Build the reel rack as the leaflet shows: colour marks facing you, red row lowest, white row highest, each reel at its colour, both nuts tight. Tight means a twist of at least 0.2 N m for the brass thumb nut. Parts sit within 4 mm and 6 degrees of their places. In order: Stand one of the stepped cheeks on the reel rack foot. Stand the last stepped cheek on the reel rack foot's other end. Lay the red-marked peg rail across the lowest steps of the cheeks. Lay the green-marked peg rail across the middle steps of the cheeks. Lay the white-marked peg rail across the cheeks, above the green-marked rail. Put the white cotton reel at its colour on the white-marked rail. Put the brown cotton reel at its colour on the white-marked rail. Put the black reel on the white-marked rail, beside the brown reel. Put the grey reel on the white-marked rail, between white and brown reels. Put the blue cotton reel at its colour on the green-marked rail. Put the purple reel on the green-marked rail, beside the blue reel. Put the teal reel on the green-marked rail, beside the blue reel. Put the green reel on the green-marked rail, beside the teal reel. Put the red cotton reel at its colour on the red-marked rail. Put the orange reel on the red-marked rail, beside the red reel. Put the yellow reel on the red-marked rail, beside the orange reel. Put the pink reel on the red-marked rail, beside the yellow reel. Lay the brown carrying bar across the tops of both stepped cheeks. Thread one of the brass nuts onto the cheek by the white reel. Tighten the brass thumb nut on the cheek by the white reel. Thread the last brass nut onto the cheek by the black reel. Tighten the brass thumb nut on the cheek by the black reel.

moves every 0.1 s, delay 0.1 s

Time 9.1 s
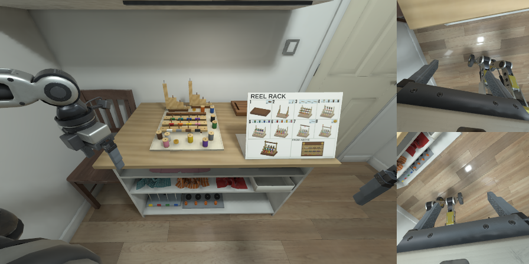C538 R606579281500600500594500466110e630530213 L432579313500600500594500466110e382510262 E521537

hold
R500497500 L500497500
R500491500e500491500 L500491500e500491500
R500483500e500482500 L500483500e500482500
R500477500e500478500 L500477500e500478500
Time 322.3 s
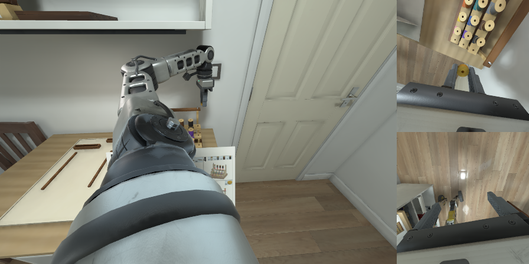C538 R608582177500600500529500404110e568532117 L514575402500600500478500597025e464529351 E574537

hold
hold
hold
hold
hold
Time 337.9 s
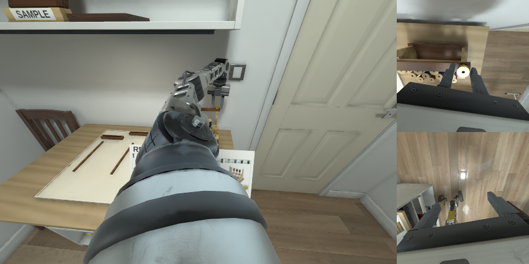C538 R603582167500600500519500402110e557532111 L525588421500600500599500485036e493540357 E580537

L500500500500447500500
L500500500500447500500
L500500500500447500500
L500500500500447500500
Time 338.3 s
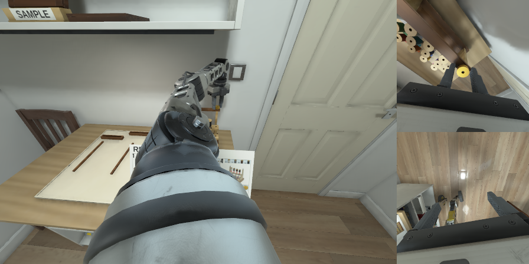C538 R603582167500600500519500402110e557532111 L525588421500600500579500561036e493540356 E580537

L500500500501447500500
L500500500501447500500
L500500500500446500500
L500500500500446500500
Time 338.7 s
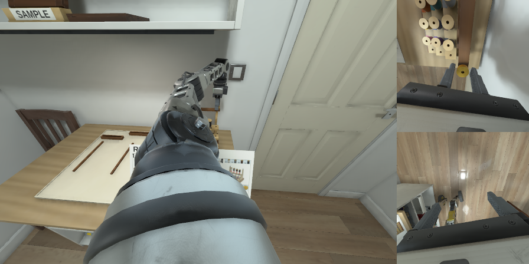C538 R603582167500600500519500402110e557532111 L525588420500600500512500599036e492540356 E580537

L500500500500447500500
L500500500500451500500
L500500500500469500500e499496501
hold
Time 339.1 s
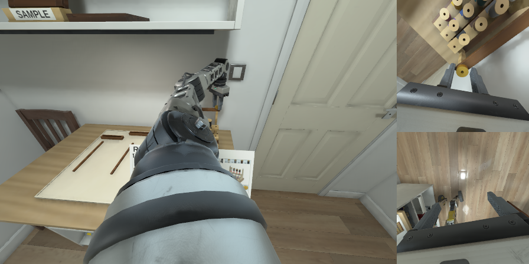C538 R603582167500600500519500402110e557532111 L525588420500600500438500578036e493541356 E580537

hold
hold
L500500500500522500464
L500500500500545500500
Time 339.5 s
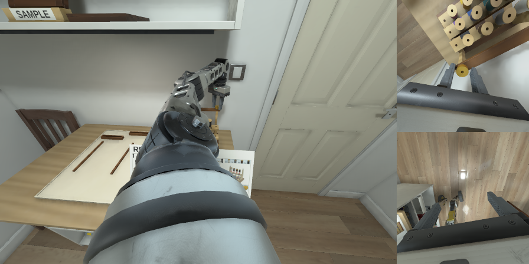C538 R603582167500600500519500402110e557532111 L525588420499600500434500575033e493540356 E580537

L500500500500553500500
L500500500500553500500
L500500500500553500500
L500500500500553500500
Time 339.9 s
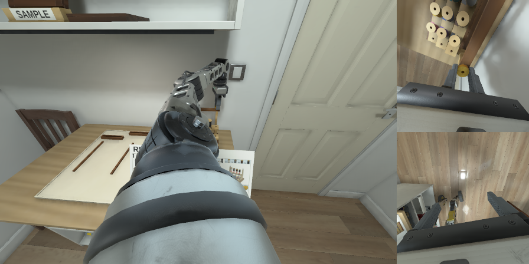C538 R603582167500600500519500402110e557532111 L525588420500600500496500600025e492540356 E580537

L500500500499553500500
L500500500499553500500
L500500500500553500500
L499500500500553500500
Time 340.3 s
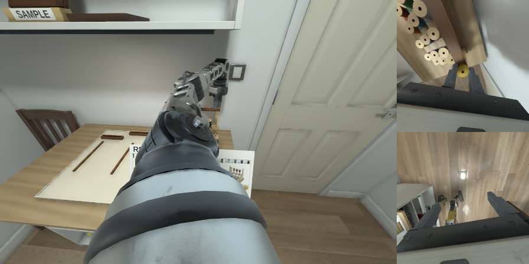C538 R603582167500600500519500402110e557532111 L525588421500600500576500565025e492540356 E580537

L499500500500553500500
L500500500500553501500
L500500500500553501500
L499500500500553501500
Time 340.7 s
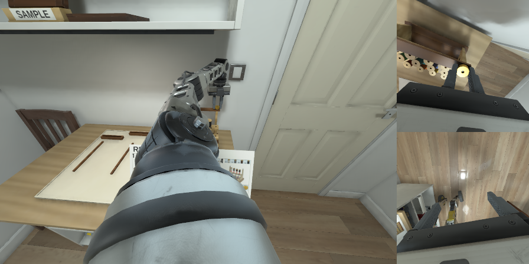C538 R603582167500600500519500402110e557532111 L526588421500600500600500501025e493540356 E580537

L499500500500554501500
L499500500500554501500
L499500500500553501500
L499500500500553500500
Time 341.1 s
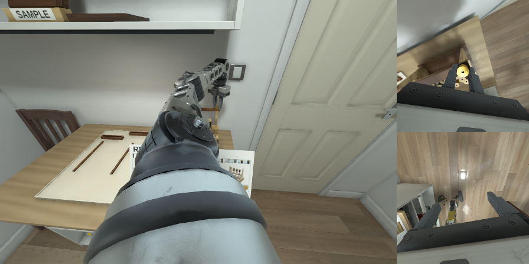C538 R603582167500600500519500402110e557532111 L525588421500600500562500421025e493540356 E580537

L499500500500553500500
L500500500500553500500
L500500500501553501500
L500500500501553500500
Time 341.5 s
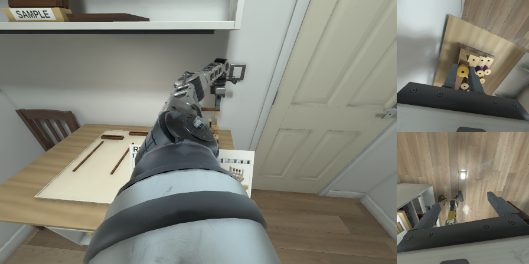C538 R603582167500600500519500402110e557532111 L525589420500600500497500400025e493540356 E580537

L499500501500553500500
L500500501500553500500
L500500500500553500500
L500500500500554500500
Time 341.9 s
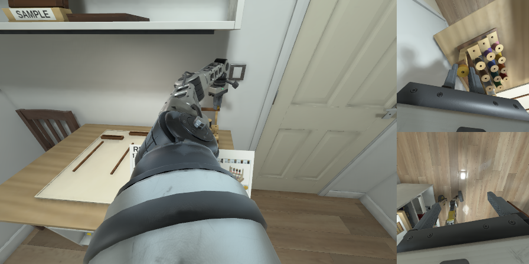C538 R603582167500600500519500402110e557532111 L525589421500600500426500433025e493540356 E580537

L500500500500553500500
L500500500500549500500e497496500
L500500500500531500500
L499500500500511500500
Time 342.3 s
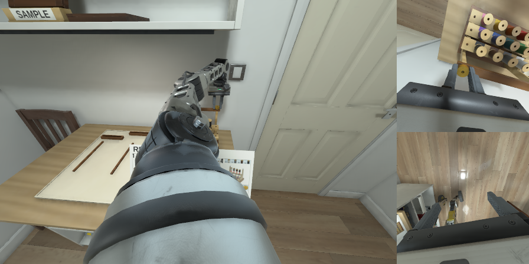C538 R603582167500600500519500402110e557532111 L525589420500600500401500510025e492539357 E580537

L500500500
hold
L500500500500496501511
L500500500500478500500
